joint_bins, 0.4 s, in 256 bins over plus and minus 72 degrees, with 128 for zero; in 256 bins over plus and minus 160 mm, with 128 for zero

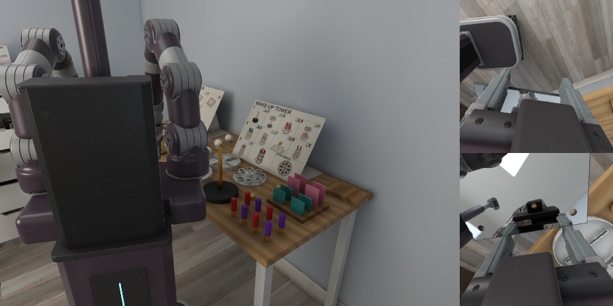R joints -19 6 30 121 10 22 -65, 329 -83 121, 2 8 -100, 96 -27 0, 80. L joints -6 5 43 98 8 36 74, 392 136 124, -2 -8 -100, 96 -27 0, 80. Torso joints 627. Base. Camera -733 -119 600, 89 -22 -40, -24 -97 1

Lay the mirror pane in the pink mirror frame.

128 128 128 128 128 128 128 217 128 128 128 128 128 128 128 217 128 130 128 128
